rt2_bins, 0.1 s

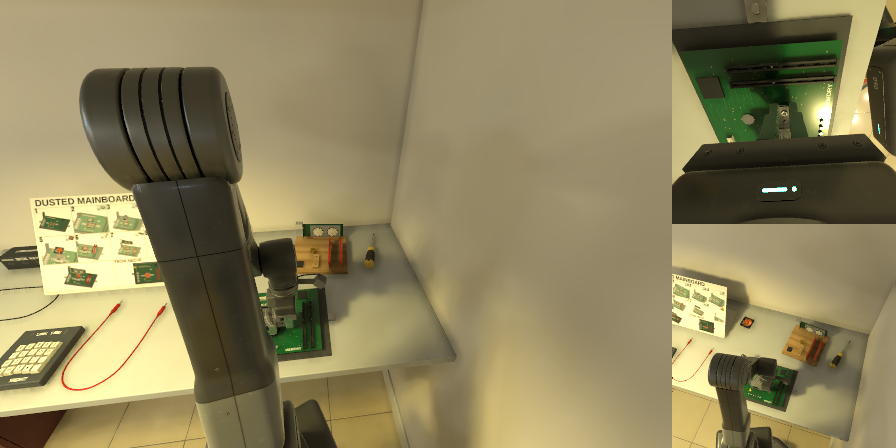R 343 -138 43, 0 0 -100, -94 35 0, 13. Base. Camera -92 -43 651, 72 -39 -57, -48 -88 0

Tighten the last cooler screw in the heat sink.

0 129 128 128 128 128 173 224 128 128 128
